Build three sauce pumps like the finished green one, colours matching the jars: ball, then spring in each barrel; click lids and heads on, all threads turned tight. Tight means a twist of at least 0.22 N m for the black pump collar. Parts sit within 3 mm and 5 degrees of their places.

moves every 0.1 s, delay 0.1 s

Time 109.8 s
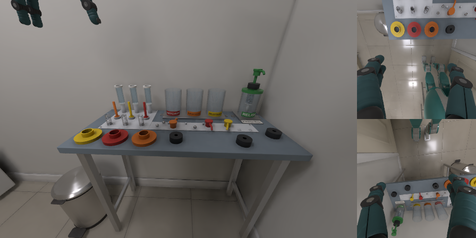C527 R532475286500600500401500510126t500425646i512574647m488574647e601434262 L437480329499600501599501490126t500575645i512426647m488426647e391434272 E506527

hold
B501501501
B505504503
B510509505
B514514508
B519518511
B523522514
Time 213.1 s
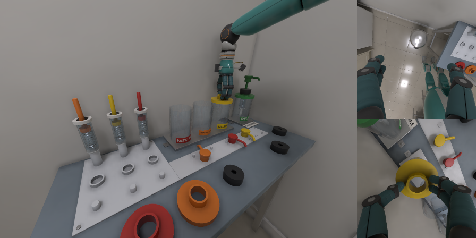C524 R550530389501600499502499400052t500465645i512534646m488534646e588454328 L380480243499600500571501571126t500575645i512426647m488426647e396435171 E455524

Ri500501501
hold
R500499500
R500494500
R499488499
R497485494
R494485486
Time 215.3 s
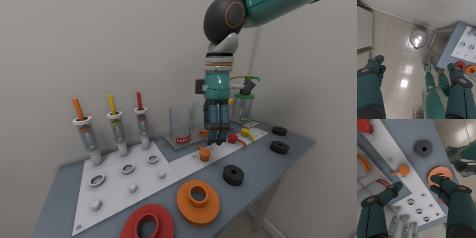C524 R519541316500600500501500400057t500462645i512536647m488536647e588451327 L380481243499600500571501571126t500575645i512426647m488426647e395435171 E455524

R481525456
R485526461
R489526470e465523510
R494521482
R497514492
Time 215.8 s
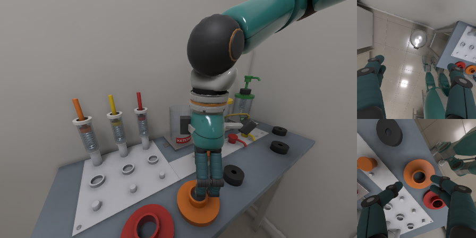C524 R511554296500600500501500400057t500462645i512536647m488536647e568464335 L380481243499600500571501571126t500575645i512426647m488426647e396435171 E455524

R499510498
R500507500
R500504500
R500502500
hold
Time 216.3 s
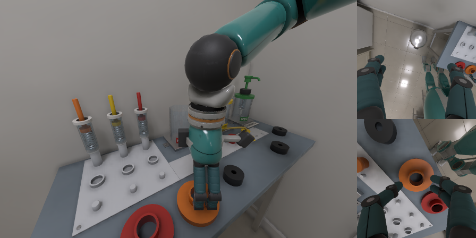C524 R510558294500600500501500400057t500462645i512536647m488536647e564468336 L380481243499600500571501571126t500575645i512426647m488426647e396435171 E455524

hold
hold
R500508501t500504500i500497500m500497500
R499516501t500516497i500488498m500488498
R499518501t500505499i500496499m500496499
R500516501t500515497i500487498m500487498
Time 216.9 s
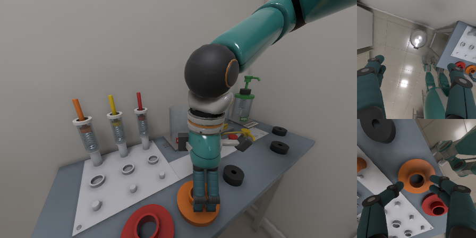C524 R510562295500600500501500400048t500468645i512533646m488533646e563470336 L380481243499600500571501571126t500575645i512426647m488426647e396435171 E455524

R501511500t500500502i500498501m500498501
R500505500t500498502i500500501m500501501
Rt500513497i500490498m500490498
Rt500529488i500478493m500478493
Rt500536482i500471489m500471489
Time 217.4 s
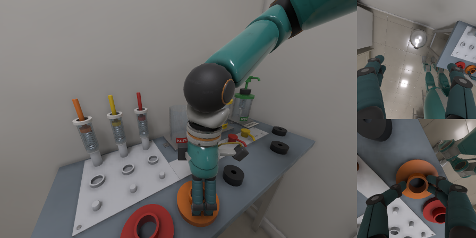C524 R510566295500600500501500400037t500473645i512527646m488528646e563474336 L380481243499600500571501571126t500575645i512426647m488426647e396435171 E455524

Rt500534483
R500499500t500535482i500470488m500469488
R500495500
R500489501t500533485i500472490m500471490
R499484505t500527488i500476492m500476492
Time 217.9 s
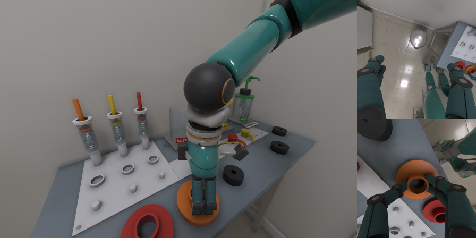C524 R510566295500600500501500400034t500475644i512526646m488527646e563473336 L380481243499600500571501571126t500575645i512426647m488426647e396435171 E455524

R499479511t500525490i500478493m500478493
R501472521
R502466530t500528488i500475492m500475492
R505465536t500532485i500473490m500472490
R507466540t500535482i500470488m500469488
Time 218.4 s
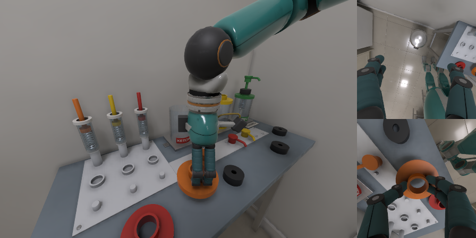C524 R510553303500600500501500400034t500475644i512526646m488527646e571462335 L380481243499600500571501571126t500575645i512426647m488426647e396435171 E455524

R508467543
R509469544501499500500t500535483
R510471544
R510472545
R511473546
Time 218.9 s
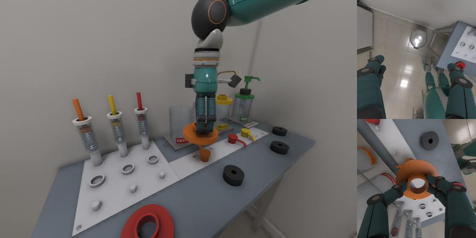C524 R515535326500600500502500400034t500475644i512526646m488527646e585451328 L380481243499600500571501571126t500575645i512426647m488426647e396435171 E455524

R511475546
R512476546
R512477548
R512481549e497496502
R511486548e492497504
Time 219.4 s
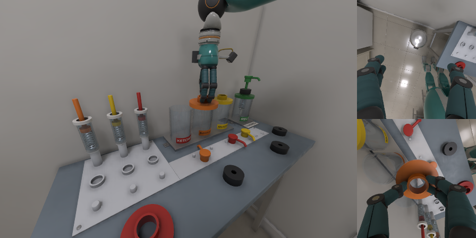C524 R521522351500600500502500400034t500475644i512526646m488527646e590449325 L380481243499600500571501571126t500575645i512426647m488426647e396435171 E455524

R509494540
R507504530
R504508518t500532485i500472490m500471490
R502510508t500527489i500476492m500475492
R501509502t500524491i500478493m500478493
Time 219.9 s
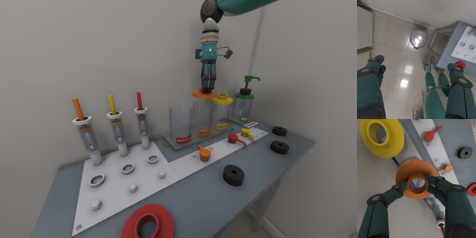C524 R525520370500600500502500400034t500475644i512526646m488527646e586449327 L380481243499600500571501571126t500575645i512426647m488426647e396435171 E455524

R500506500
R500503500
R500502500
hold
hold
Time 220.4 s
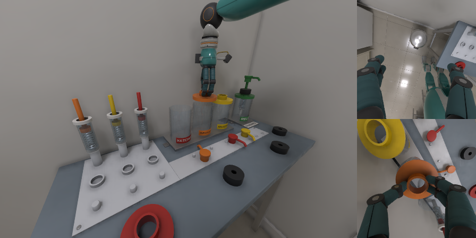C524 R525523371500600500502500400035t500475645i512526646m488527646e586450328 L380481243499600500571501571126t500575645i512426647m488426647e396435171 E455524

hold
R500504503499500500500
R500509507
R500511508498500499500
R501511507
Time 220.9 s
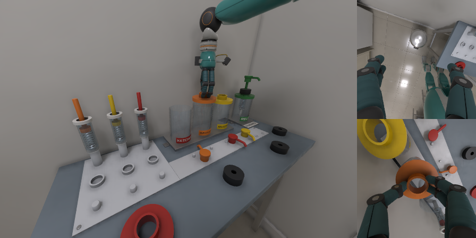C524 R525525372500600499502499400035t500475645i512526646m488527646e584451328 L380481243499600500571501571126t500575645i512426647m488426647e396435171 E455524

R500510505
R500509502
R500508500
R500509500
R500509500
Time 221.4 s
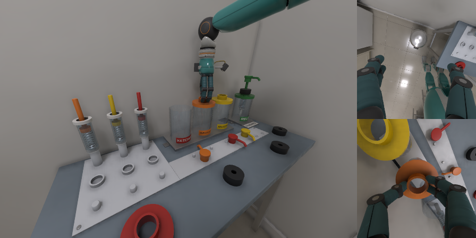C524 R526530374501600498502498400035t500474645i512526646m488526646e582453330 L380481243499600500571501571126t500575645i512426647m488426647e396435171 E455524

R500510499t500527490m500477493
R500513499t500530487i500475491m500474491
R500516500499500500500t500534483i500473490m500472490
Rt500536482i500472490m500471490
Ri500471489
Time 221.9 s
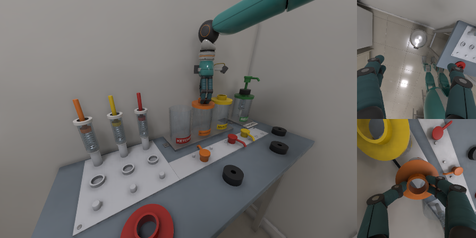C524 R525532375500600499502499400034t500475644i512526645m488526646e582454331 L380481243499600500571501571126t500575645i512426647m488426647e395436171 E455524

Rm500471489
hold
R500513499
R500507499
R500501499t500527488i500477493m500477493
R500500499t500510497i500492498m500492498
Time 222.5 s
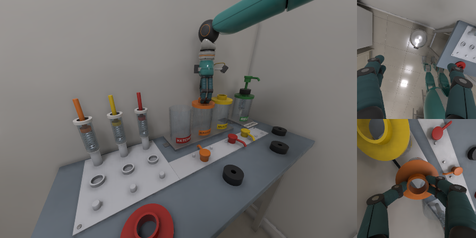C524 R526531375500600498502498400034t500475644i512526646m488527645e582454330 L380481243499600500571501571126t500575645i512426647m488426647e395435171 E455524

R500500499t500499500i500501500m500501500
R500500499t500498500i500502500m500502500
Rt500498500i500503500m500503500
Rt500497500i500504500m500504500
Rt500493500i500506500m500506500
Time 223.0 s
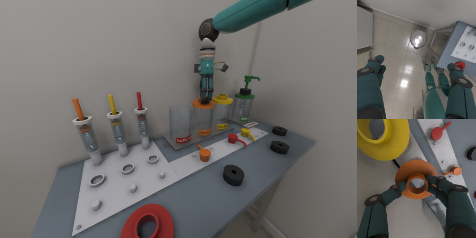C524 R526531374500600498502498400041t500471644i512529646m488530646e582453330 L380480243499600500571501571126t500575645i512426647m488426647e396435171 E455524

Rt500492501
Ri500504501m500503501
Rt500498501m500502501
hold
R500500500
R500499500
R500494500
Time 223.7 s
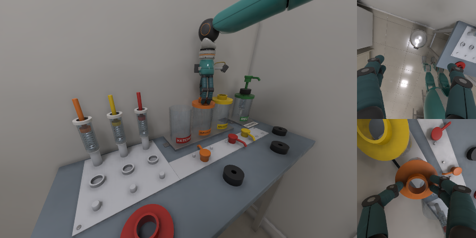C524 R526531374500600498502498400054t500464645i512535647m488536647e582453330 L380481243499600500571501571126t500575645i512426647m488426647e396435171 E455524

R499489499
R497485496
R494484490
R488485478
R482488466e502491497
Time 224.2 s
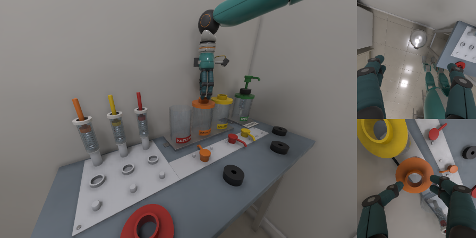C524 R524525372500600498502498400054t500464645i512535647m488536647e583452329 L380481243499600500571501571126t500575645i512426647m488426647e396435171 E455524

R478494457e500492498
R477500453t500498500i500501500m500501500e497495500
R477506453
R476508453500500500500t500499500
R476510452
